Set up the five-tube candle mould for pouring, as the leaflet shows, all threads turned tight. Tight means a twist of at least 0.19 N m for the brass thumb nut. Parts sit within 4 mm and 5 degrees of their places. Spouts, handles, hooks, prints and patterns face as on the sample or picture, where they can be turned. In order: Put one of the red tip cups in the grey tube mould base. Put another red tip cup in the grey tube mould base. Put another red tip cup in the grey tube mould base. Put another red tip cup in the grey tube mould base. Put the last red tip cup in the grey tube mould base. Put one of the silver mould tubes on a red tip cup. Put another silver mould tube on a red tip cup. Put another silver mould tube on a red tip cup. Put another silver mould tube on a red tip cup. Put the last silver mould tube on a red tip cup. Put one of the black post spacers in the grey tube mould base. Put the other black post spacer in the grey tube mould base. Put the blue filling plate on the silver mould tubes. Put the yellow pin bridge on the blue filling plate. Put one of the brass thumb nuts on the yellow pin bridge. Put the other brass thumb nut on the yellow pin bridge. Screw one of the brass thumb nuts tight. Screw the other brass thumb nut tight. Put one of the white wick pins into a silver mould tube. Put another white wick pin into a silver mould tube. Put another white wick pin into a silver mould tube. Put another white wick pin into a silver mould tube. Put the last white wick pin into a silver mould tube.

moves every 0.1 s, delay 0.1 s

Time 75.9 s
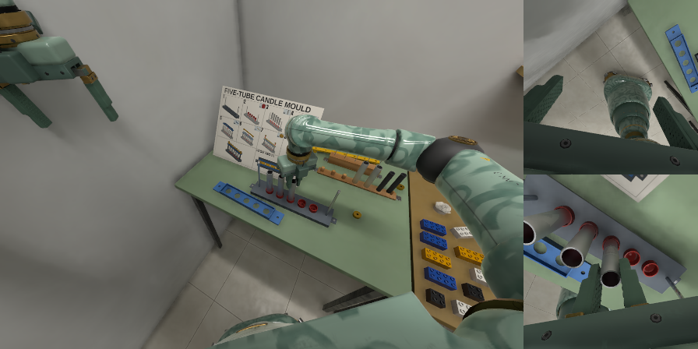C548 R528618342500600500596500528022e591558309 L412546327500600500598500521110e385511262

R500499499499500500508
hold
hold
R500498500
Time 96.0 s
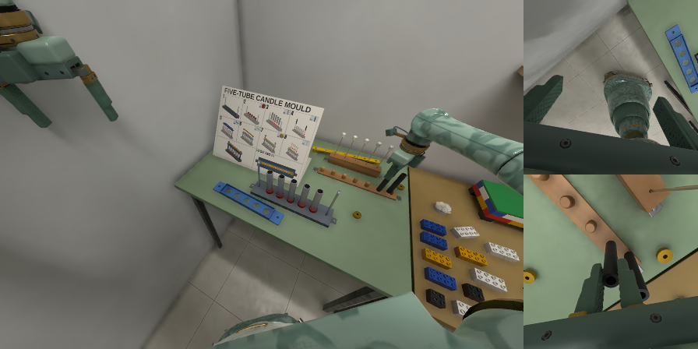C548 R620621356500600500585500552017e622554284 L412546327500600500598500521110e385511262

R493470500
R485463500
R470469500
R457478501e496492508
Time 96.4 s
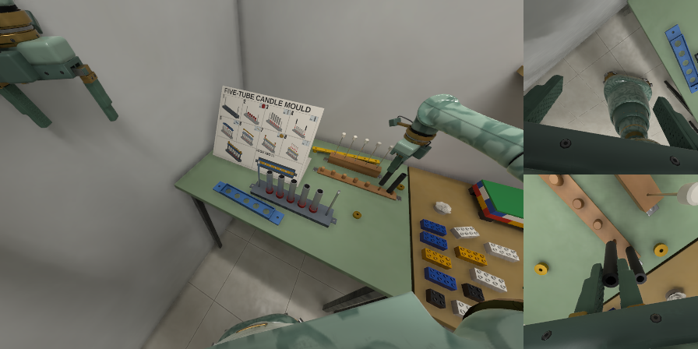C548 R615608356500600501585500552017e623550284 L412546327500600500598500521110e385511262

R450484502
R448484502
R448484502500500500500
R449485501
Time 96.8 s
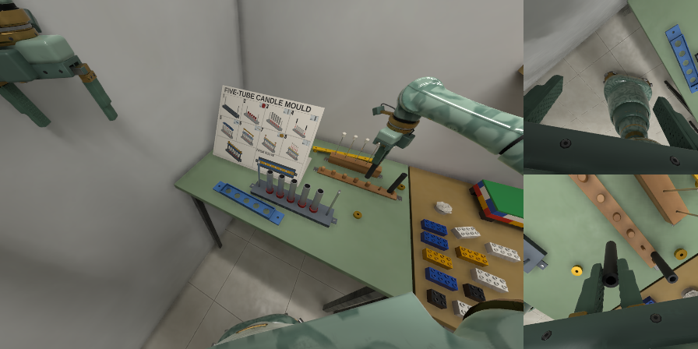C548 R597601356500600500585500552017e621548288 L412546326500600500598500521110e385511262

R449485502
R448484502
R448484502
R449484501501500500500
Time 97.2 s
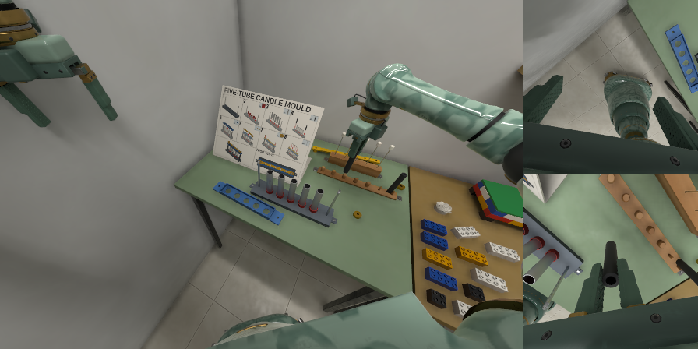C548 R574595357500600500585500552017e613547297 L412546326500600500598500521110e385511262

R449484501
R449484501
R449485501
R449485502
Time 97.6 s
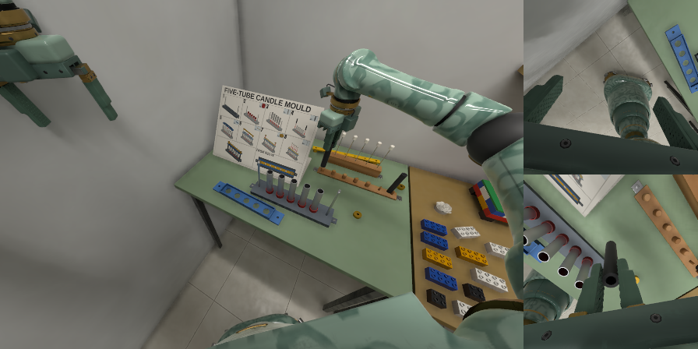C548 R550588358500600500585500552017e598542308 L412546326500600500598500521110e385511262

R449484502
R449484501
R449485501
R449485501
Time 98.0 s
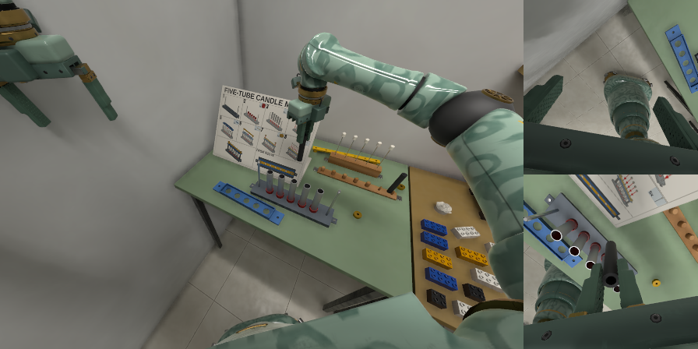C548 R530582359500600499585500552017e585538314 L412546326500600500598500521110e385511262

R449487501
R450489501501500500500
R457493500
R465496500
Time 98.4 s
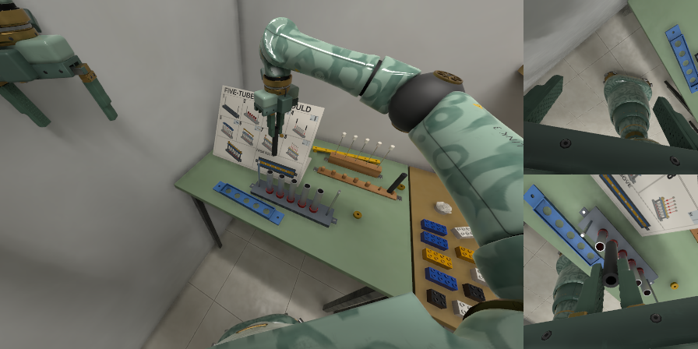C548 R508577360500600499585500552017e565533318 L412546326500600500598500521110e385511262

R475498501501500501500
R484500500
R493500500
R498500499
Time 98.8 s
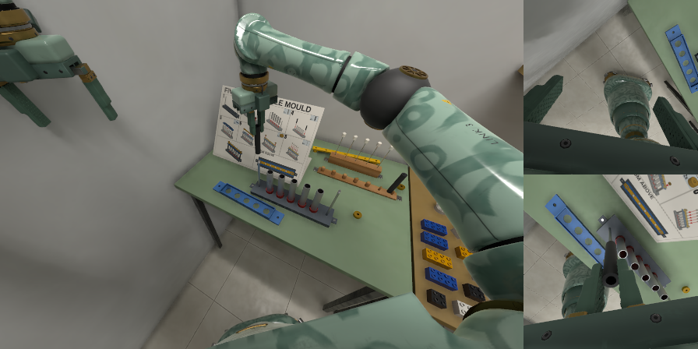C548 R497576360500600500585500552017e554532317 L412546326500600500598500521110e385511262

hold
hold
hold
hold
R502506496
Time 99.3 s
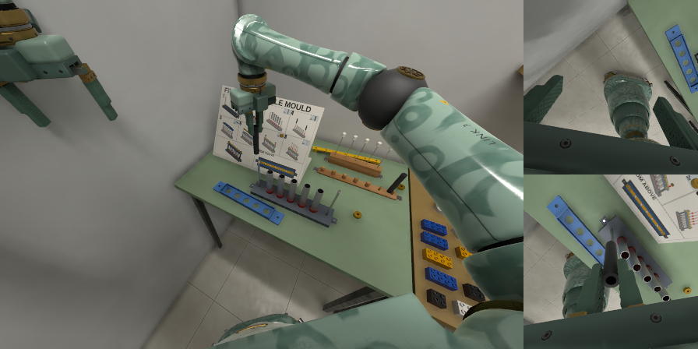C548 R496576360500600500585500552017e553532317 L412546326500600500598500521110e385511262

R504512493
R504514494499500500500
R503514497
R501516498
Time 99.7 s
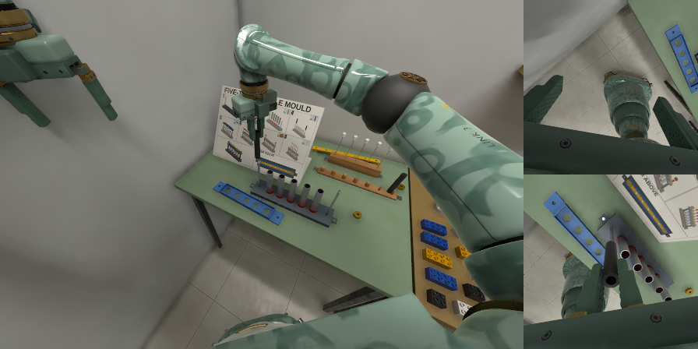C548 R497580358500600500585500552017e556535318 L412546326500600500598500521110e385511262

R500518499
R500527499
R500536499e500526499
R499542499
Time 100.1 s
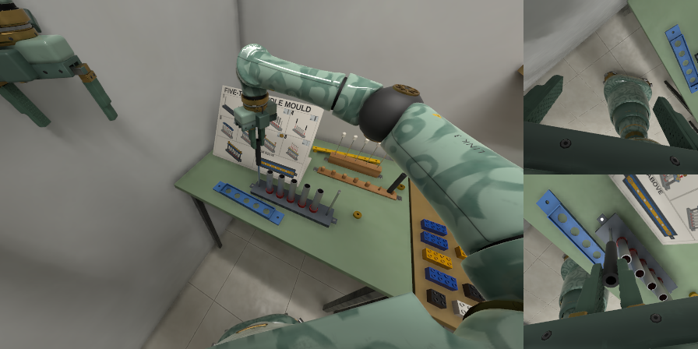C548 R498589358500600500585500552017e557540318 L412546326500600500598500521110e385511262

R499543498
R499541498
R498537498
R498528498
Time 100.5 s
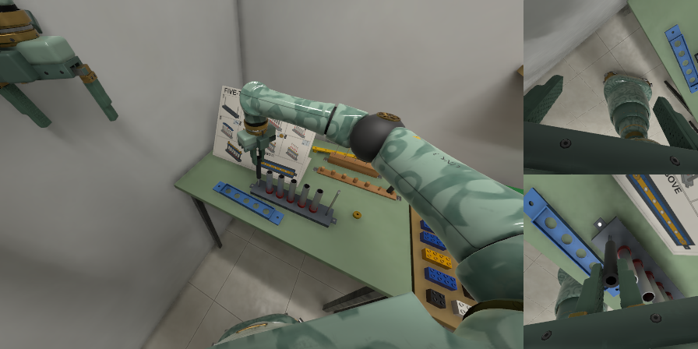C548 R498609358500600500585500552017e556554316 L412546327500600500598500521110e385511262

R498520497
R498514497
R498511497
R498506497
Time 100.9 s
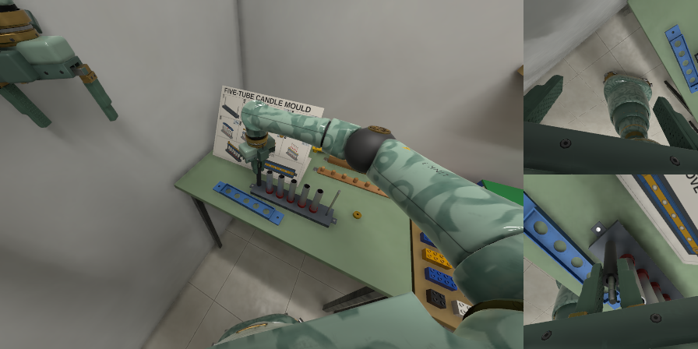C548 R498617358500600500585500552017e555557315 L412546327500600500598500521110e385511262

hold
hold
R500499499500500500500
hold
hold
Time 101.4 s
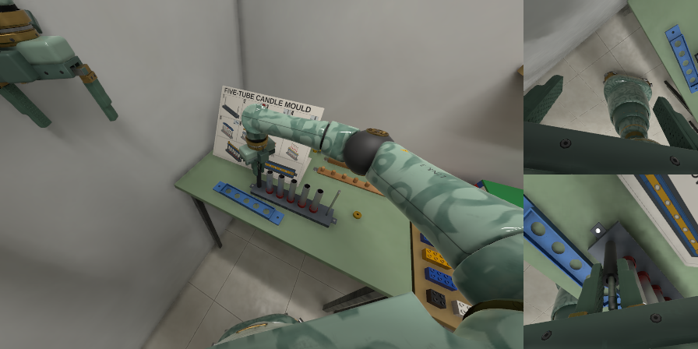C548 R498619358500600500585500552017e555558315 L412546327500600500598500521110e385511262

hold
R500499499
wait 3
R500499499500500500510
R500499499500500500508
hold
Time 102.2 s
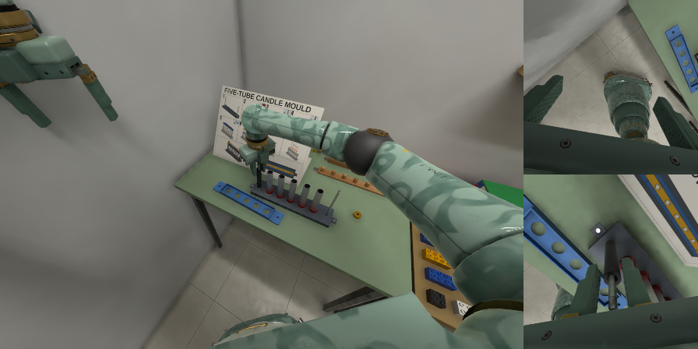C548 R498619358500600500585500552027e555558315 L412546327500600500598500521110e385511262

R500494499
R498486499
R498473499
R499460499
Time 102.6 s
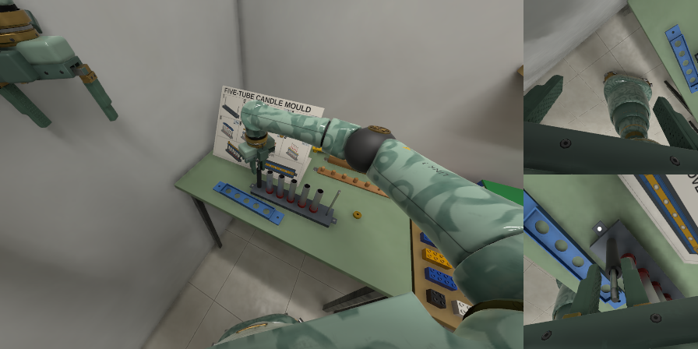C548 R497613358500600500585500552025e556555316 L412546327500600500598500521110e385511262

R508457499
R520462499500501500506
R534476499499502500500
R546493499499503500500
